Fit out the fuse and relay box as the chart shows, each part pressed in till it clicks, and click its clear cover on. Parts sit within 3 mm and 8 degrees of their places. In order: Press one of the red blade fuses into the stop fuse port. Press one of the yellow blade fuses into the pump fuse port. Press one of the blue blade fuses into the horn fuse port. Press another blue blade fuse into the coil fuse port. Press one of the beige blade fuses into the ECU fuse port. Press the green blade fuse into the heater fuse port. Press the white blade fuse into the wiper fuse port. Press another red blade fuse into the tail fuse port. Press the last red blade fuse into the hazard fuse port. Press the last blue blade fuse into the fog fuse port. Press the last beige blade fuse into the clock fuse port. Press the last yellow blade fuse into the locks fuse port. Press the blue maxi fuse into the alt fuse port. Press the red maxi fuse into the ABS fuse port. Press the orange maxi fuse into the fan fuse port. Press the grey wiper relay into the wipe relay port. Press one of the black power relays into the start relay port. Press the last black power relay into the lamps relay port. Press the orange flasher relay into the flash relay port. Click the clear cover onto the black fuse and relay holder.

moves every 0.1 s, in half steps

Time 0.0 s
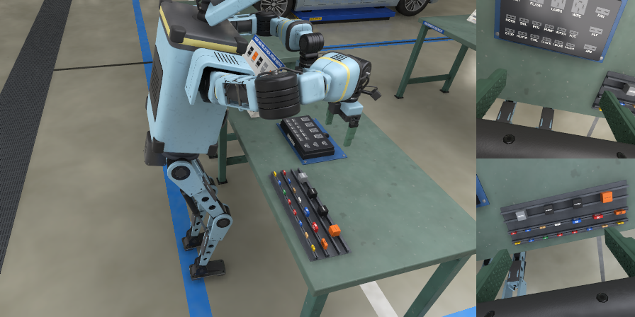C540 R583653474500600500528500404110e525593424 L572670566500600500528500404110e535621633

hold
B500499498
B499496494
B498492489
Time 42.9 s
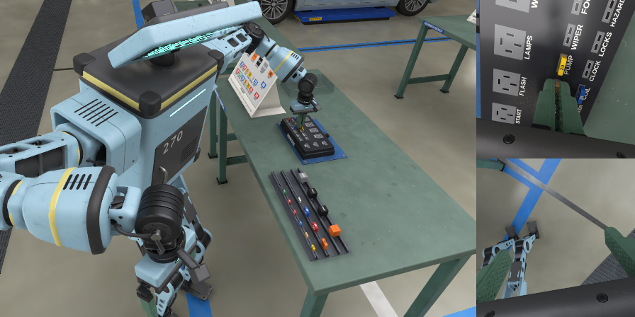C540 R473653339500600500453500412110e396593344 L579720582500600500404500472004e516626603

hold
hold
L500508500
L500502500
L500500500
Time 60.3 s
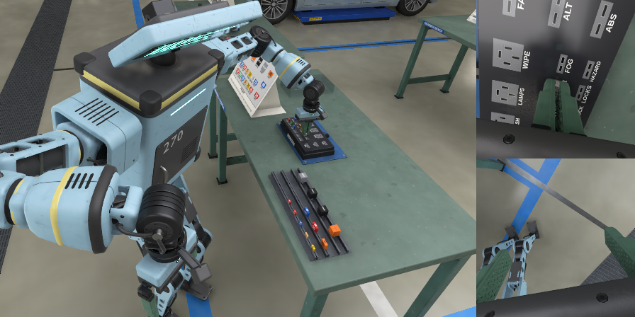C540 R473653339500600500453500412110e396593344 L584720568500600500404500472004e523629599

hold
hold
hold
L500498500
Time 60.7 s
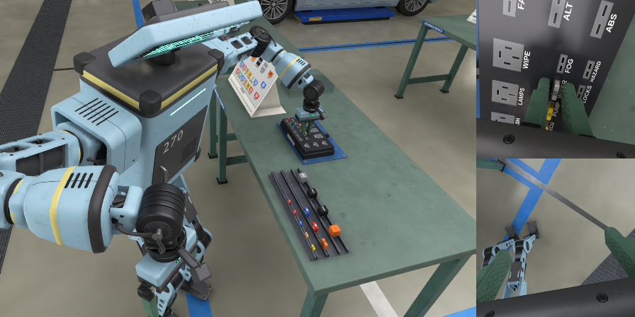C540 R473652339500600500453500412110e396593344 L584720568500600500404500472016e523629599

L499480493
L497462481
L487466450
L477480418499500501503
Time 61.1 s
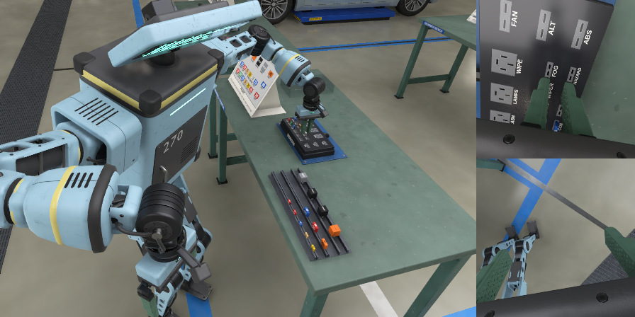C540 R473652339500600500453500412110e396593344 L581714560500600500404500472016e522628599

L472492401
L472496395
L471500394500502500500
L471500394e546512464
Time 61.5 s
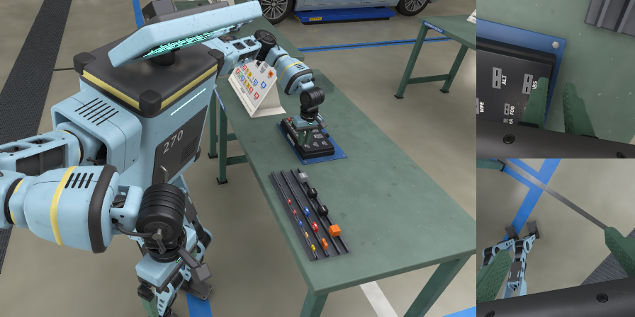C540 R473652339500600500453500412110e396593344 L575713537500600500404500473019e529631594

L471500394
L472498395
L469502395
L471502394
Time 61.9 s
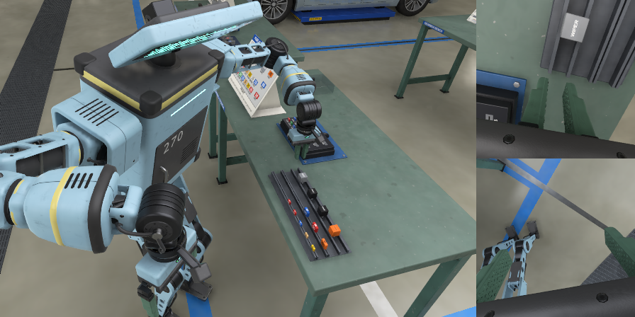C540 R473652339500600500453500412110e396593344 L568713514500600500404500473019e540634584

L469500392
L471502394499502501500e550516422
L472506395e548516416
L471510397e541520411
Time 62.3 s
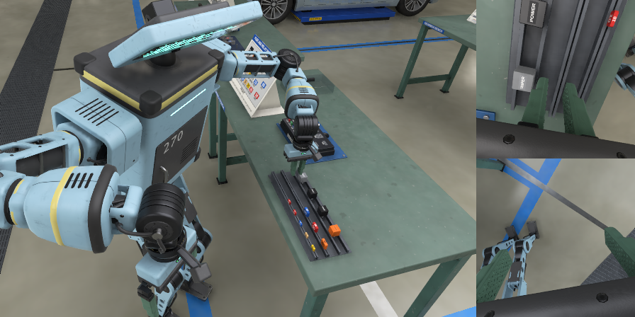C540 R473653339500600500453500412110e396593344 L562714490500600500404500474019e551639566

L469518398
L473518403
L477520421
L484514441
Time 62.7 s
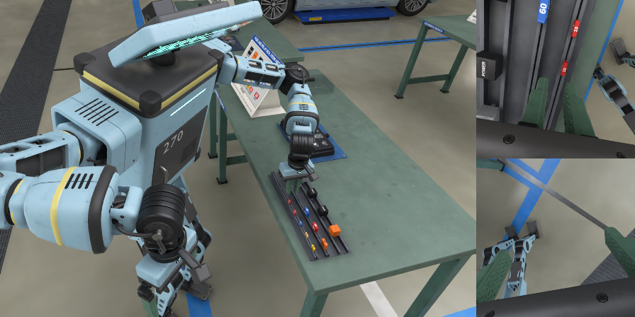C540 R473653339500600500453500412110e396593344 L556718471500600500404500474019e557645547

L491508470
L498502491
hold
hold
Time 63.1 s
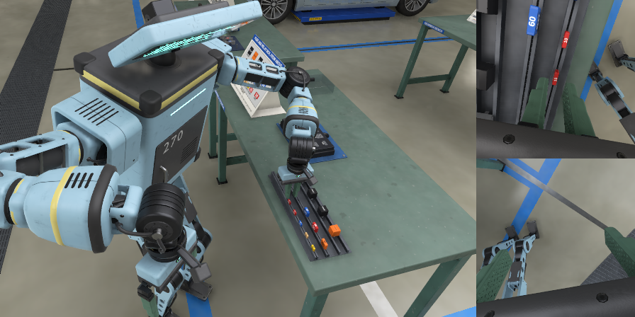C540 R473652339500600500453500412110e396593344 L555718469500600500404500474019e557646543

L499518501
L499536501
L501540501
L501534501
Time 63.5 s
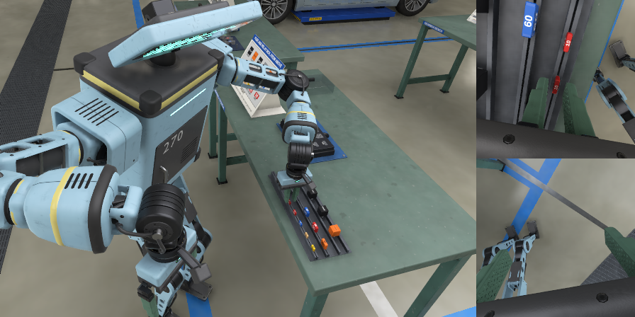C540 R473653339500600500453500412110e396593344 L555724469500600500404500474019e556649543

L500522500e500504494
L500512500
hold
hold
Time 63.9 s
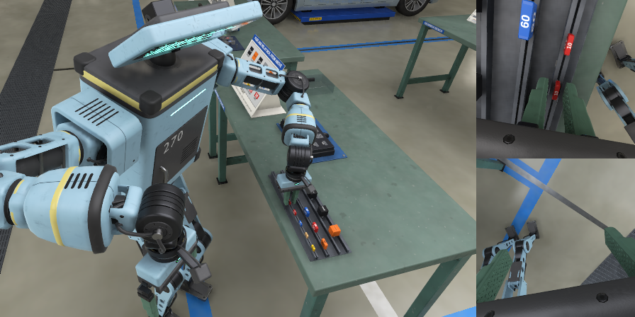C540 R473652339500600500453500412110e396593344 L555728469500600500404500474019e556650542

L500500500500502500481
hold
L500500500500500500500
hold
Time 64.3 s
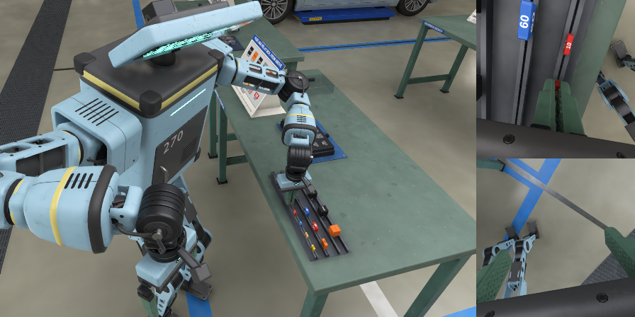C540 R473653339500600500453500412110e396593344 L555728469500600500403500474004e556650542

L500496500
L500474500
L501450504
L506434524
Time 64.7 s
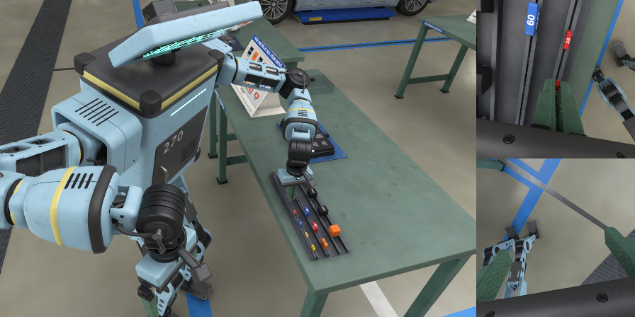C540 R473653339500600500453500412110e396593344 L556720470500600500403500474004e557647543

L509432551
L512450576
L517474593
L518490600501498501500e468474589
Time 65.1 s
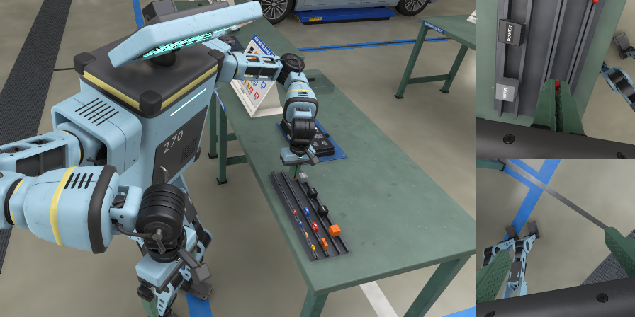C540 R473653339500600500453500412110e396593344 L559711487500600499403500474004e554640560

L518498603
L517500601
L517502601
L518502600
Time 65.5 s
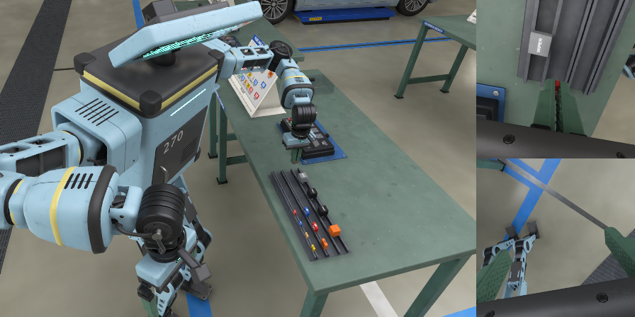C540 R473653339500600500453500412110e396593344 L563711510499600500404499474004e544636579

L518500600
L518500600
L519500601501498499500
L519500601
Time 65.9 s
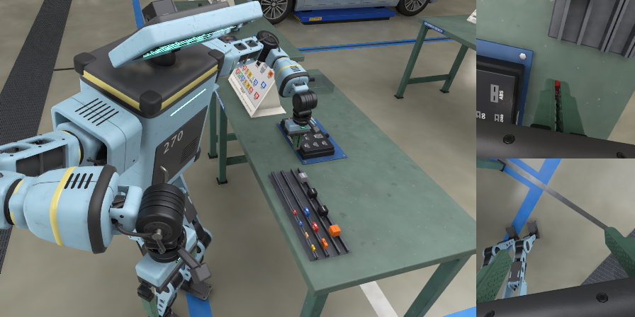C540 R473653339500600500453500412110e396593344 L567711532500600500404500473004e531631593

L518500603
L518500603
L517500601
L518500600
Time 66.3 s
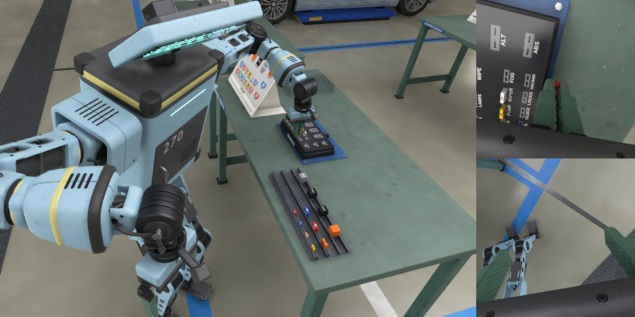C540 R473653339500600500453500412110e396593344 L571711555500600500404500473004e519627601

L518500600
L518502603e465492518
L518502600e470498514
L517506598
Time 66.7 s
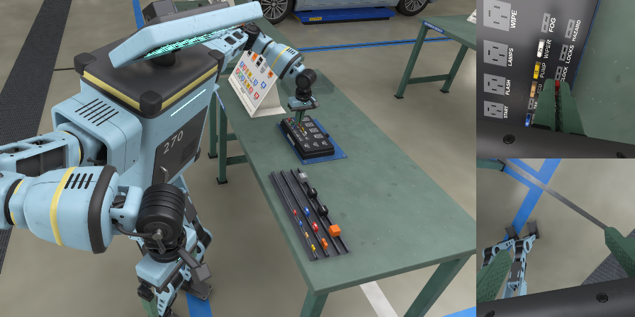C540 R473653339500600500453500412110e396593344 L575711577500600500404500473004e512625605

L514514593
L513524567501498499500
L508532539
L504522516
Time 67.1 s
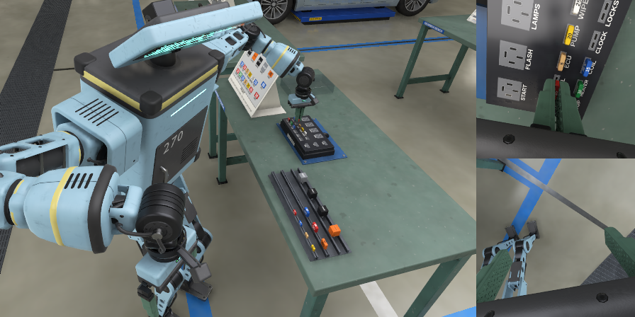C540 R473653339500600500453500412110e396593344 L577717590500600500404500472004e512625605

hold
hold
L499504499
L499508499
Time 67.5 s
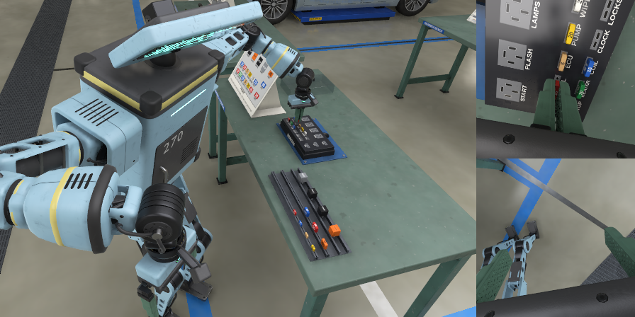C540 R473652339500600500453500412110e396593344 L577717590500600500404500472004e512625605

L499510499
L500510500500502500500
L500512500
L500516500
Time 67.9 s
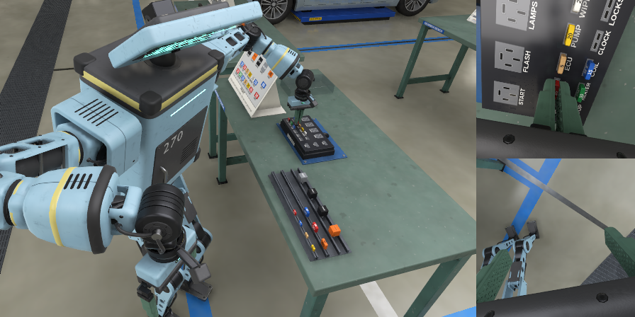C540 R473653339500600500453500412110e396593344 L577719590500600500404500473004e513625604

L500522500
L500526500
L500522500
hold
hold
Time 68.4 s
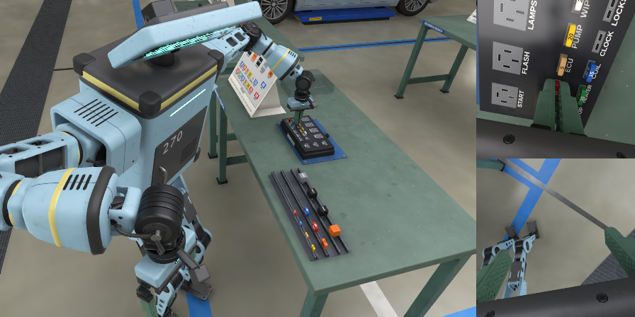C540 R472653339500600500453500412110e396593344 L577720590501600500404501472004e514626604

hold
L500510500
L500502500
L501500499
L501500499500500500512
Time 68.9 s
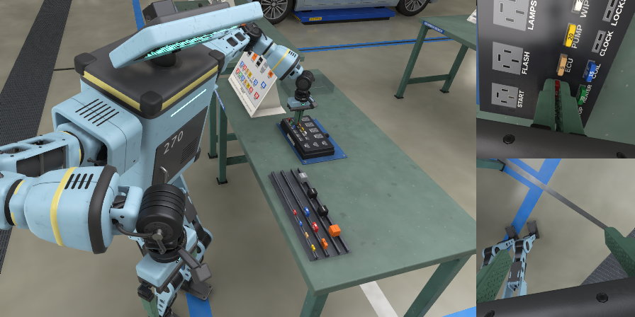C540 R473653339500600500453500412110e396593344 L577720590500600500404500473004e513625604

hold
hold
hold
L500498500
L499480496
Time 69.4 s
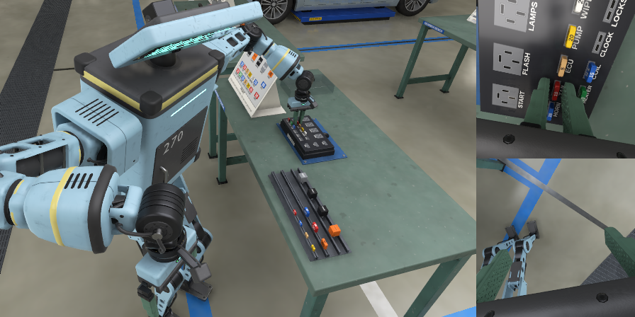C540 R473652339500600500453500412110e396593344 L577720589500600500404500473016e513625604

L496462484
L492466453
L489480420499500501503
L489490402
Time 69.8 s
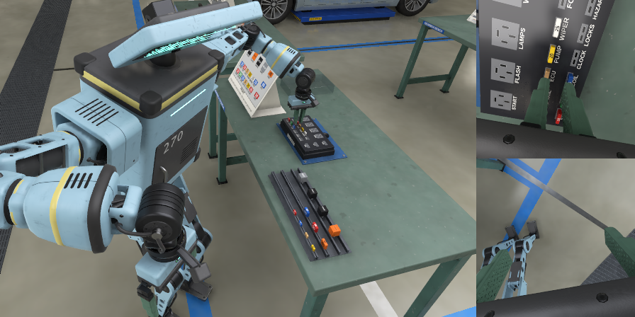C540 R473652339500600500453500412110e396593344 L576713580500600500404500473018e512624605

L489496396
L486500393
L485500395
L485500395
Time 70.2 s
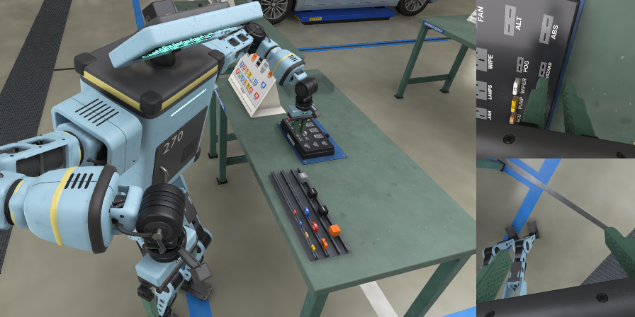C540 R473652339500600500453500412110e396593344 L573713556500600500404500473019e519627601

L486500396
L485502395
L486502396500502500500e556516457
L486500396e560516448
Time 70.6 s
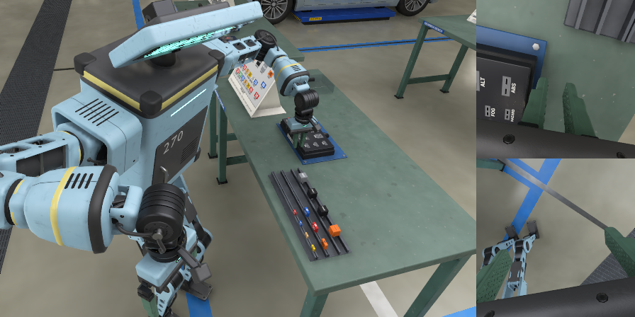C540 R473652339500600500453500412110e396593344 L569713533500600500404500473019e530631593

L488498395e561516442
L485502395
L486498393
L483500396
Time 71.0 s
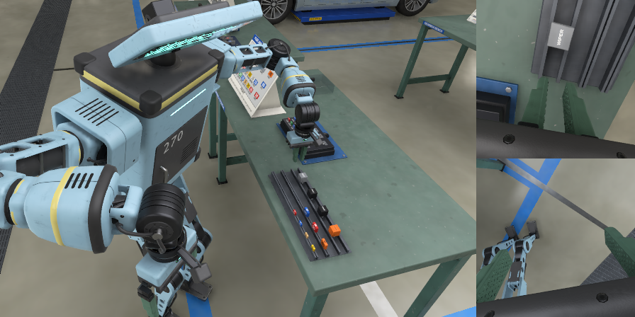C540 R473652339500600500453500412110e396593344 L566713510500600501404500473019e543635579

L485500395
L486502396e548516416
L486504396e541514411
L486506396e535516408
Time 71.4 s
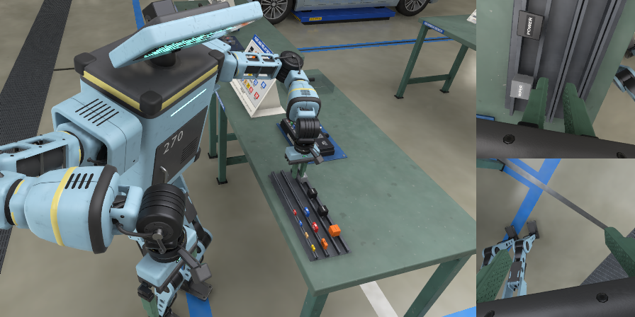C540 R473653339500600500453500412110e396593344 L563713489500600501404500473019e554640560

L486508393497502500500
L486518399
L487518403
L488518422
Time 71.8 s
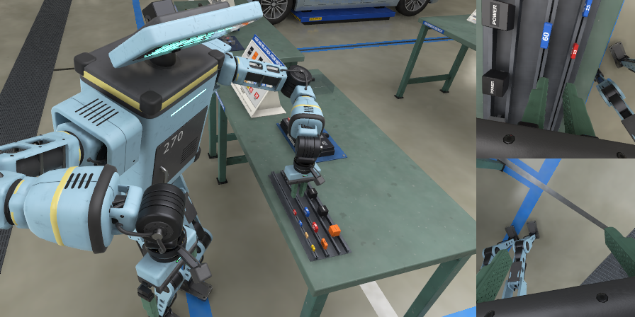C540 R473652339500600500453500412110e396593344 L560716464500600500403500474019e558645539

L491516443
L497508470
hold
hold
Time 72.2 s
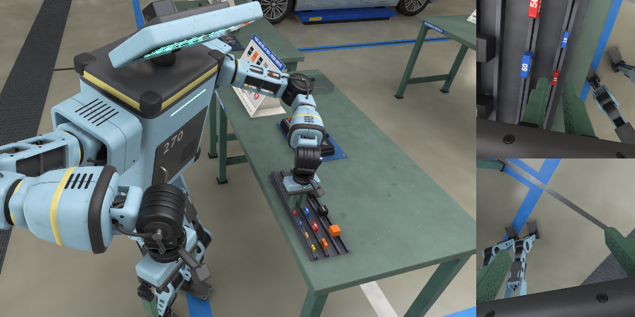C540 R473652339500600500453500412110e396593344 L559718456500600500403500474019e558647531

hold
hold
hold
L500518500
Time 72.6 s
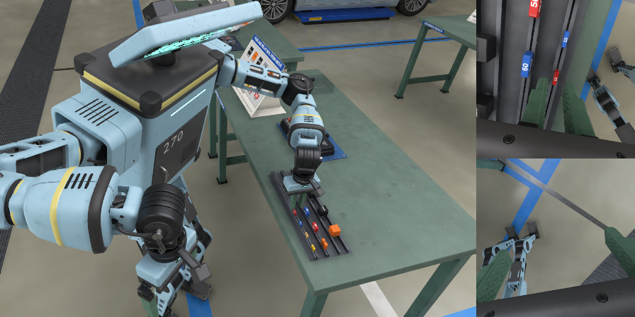C540 R473652339500600500453500412110e396593344 L559719456500600499403500474019e558647531

L500536500e496510493
L499540501
L500532500
L500524500
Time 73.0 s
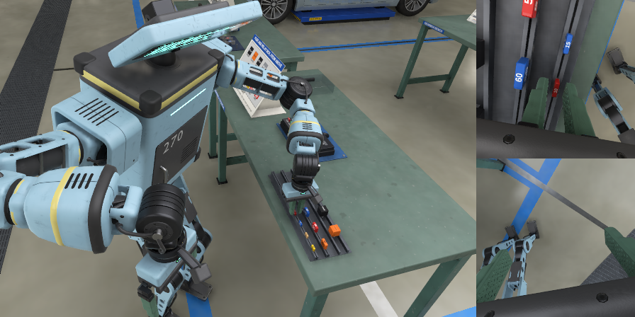C540 R473653339500600500453500412110e396593344 L559727456500600500403500474019e557650530

L500512500
hold
hold
L500500500500500500481
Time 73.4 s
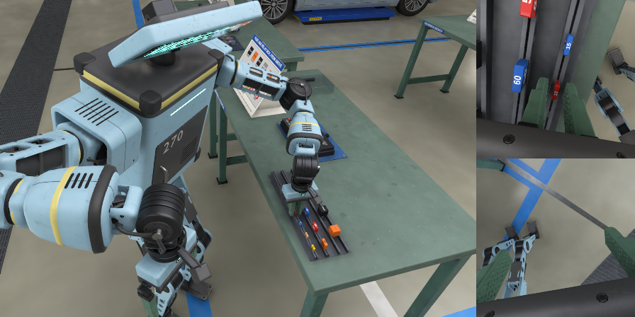C540 R473652339500600500453500412110e396593344 L559728456500600500403500474018e557650530

hold
hold
hold
L500496500
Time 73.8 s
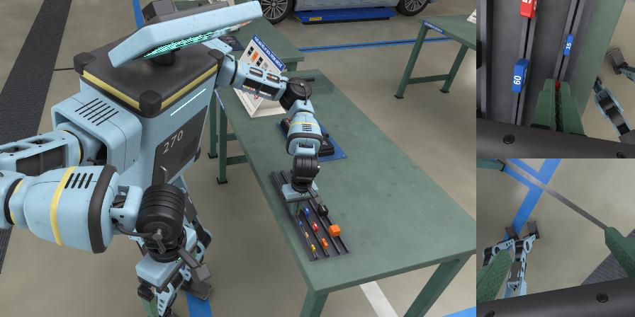C540 R473653339500600500453500412110e396593344 L559728456500600500403500474004e557650530

L500472500
L503446506
L506432530
L510432556
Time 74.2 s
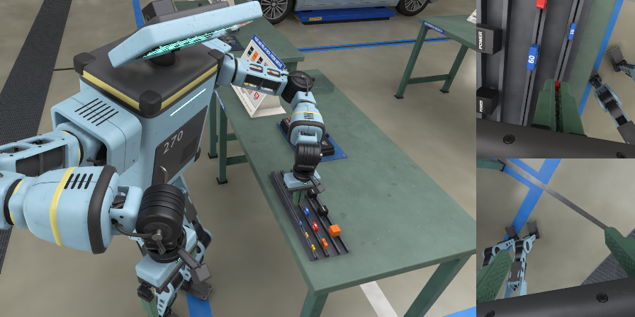C540 R473653339500600500453500412110e396593344 L560716461500600499403500474004e558646534

L515452579
L520476596e489472589
L519492604501498501500
L519498604
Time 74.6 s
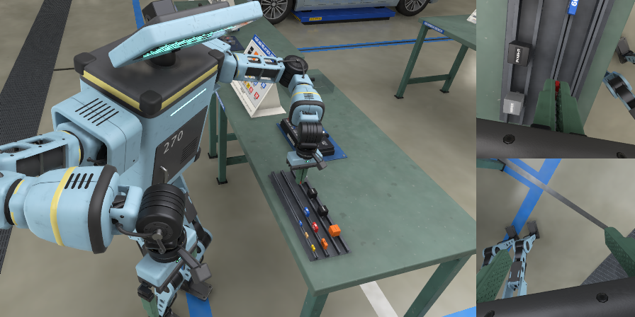C540 R473653339500600500453500412110e396593344 L563711479500600499404500474004e556640554

L519502604
L519502604
L519500604
L519500604
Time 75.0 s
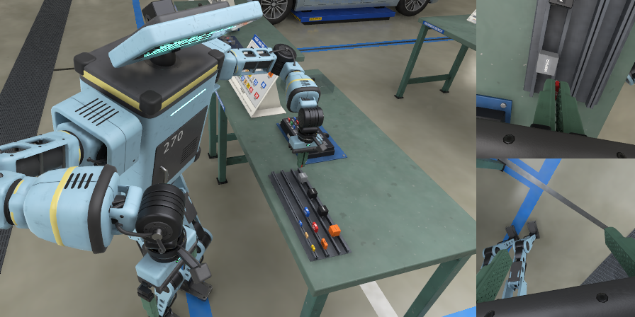C540 R473652339500600500453500412110e396593344 L568711505500600500404499473004e547637573

L519500604
L519500604
L521500603501498499500
L522500604
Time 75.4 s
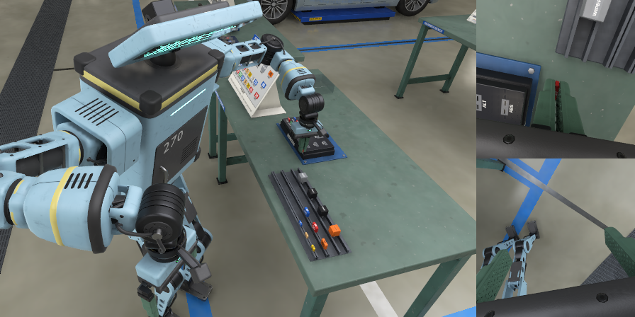C540 R473652339500600500453500412110e396593344 L573711528500600500404500473004e535633588

L521500606
L519502604
L518506603
L518512597
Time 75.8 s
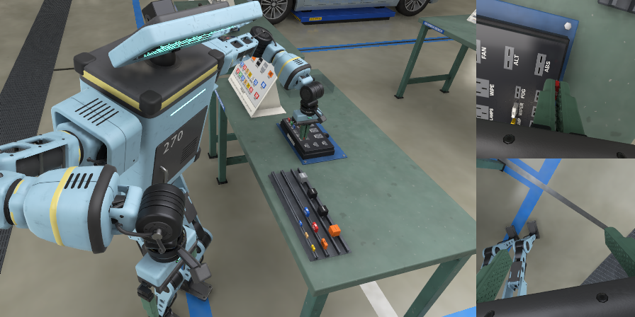C540 R473653339500600500453500412110e396593344 L577712551500600500404500473004e525629598

L514524571
L508532541
L504522516
hold
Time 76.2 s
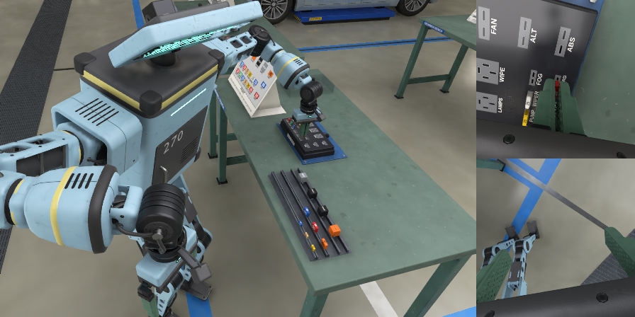C540 R473653339500600500453500412110e396593344 L579717559500600500404500473004e522628599

L500500500
hold
hold
L499504499
L497508500500498500500
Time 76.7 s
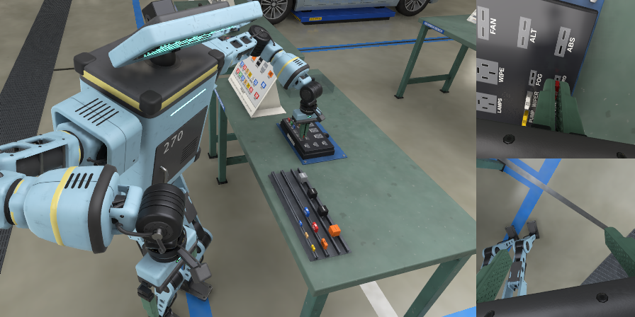C540 R473653339500600500453500412110e396593344 L579717559500600500404500472004e523628599

L497510500
L500510500
L500512500
L500516500
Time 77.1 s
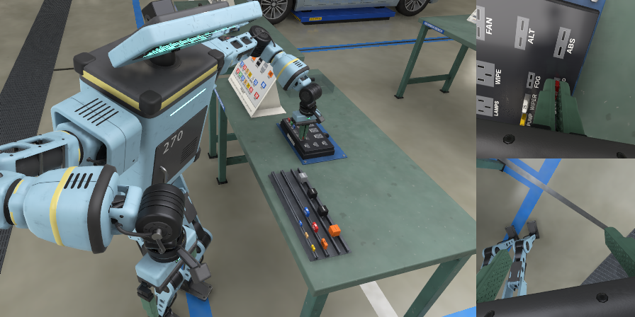C540 R473653339500600500453500412110e396593344 L578719559500600500404500472004e523629599

L500520500
L500526500
hold
L500516500
hold
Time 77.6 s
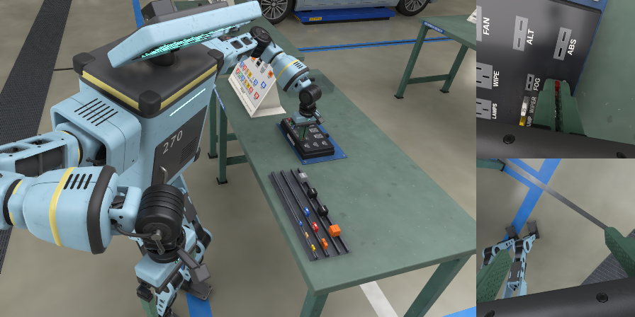C540 R473653339500600500453500412110e396593344 L578720559500600500404500472004e524629598

hold
L500508500
L500502500
L500500500
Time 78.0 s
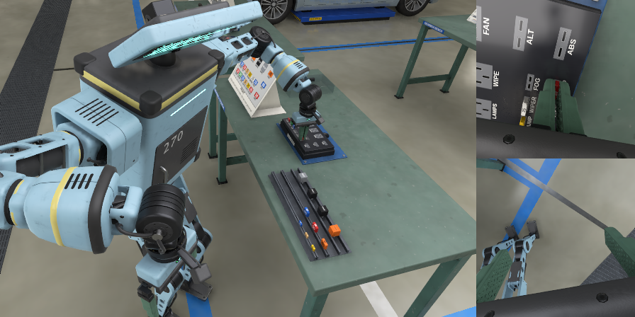C540 R473653339500600500453500412110e396593344 L578720559500600500404500472004e523629598

L500500500500500500512
hold
hold
hold
L500496500
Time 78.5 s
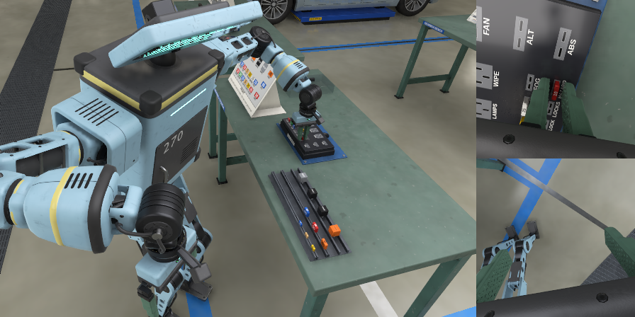C540 R473652339500600500453500412110e396593344 L578720559500600500404500472016e523629598

L499478493
L498462480
L494466449
L488480416500502500503
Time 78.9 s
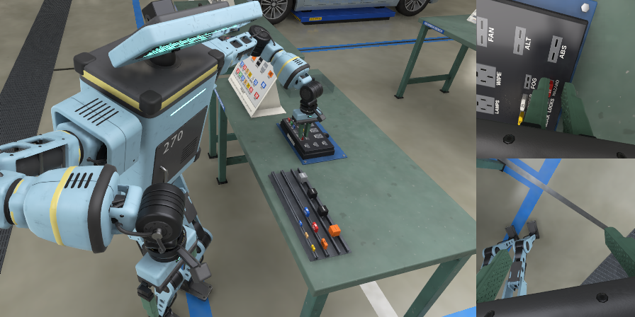C540 R473652339500600500453500412110e396593344 L578714553500600500404500472016e524629598

L486492396
L486498393e553516457
L487500390e557512450
L487498390e558514445
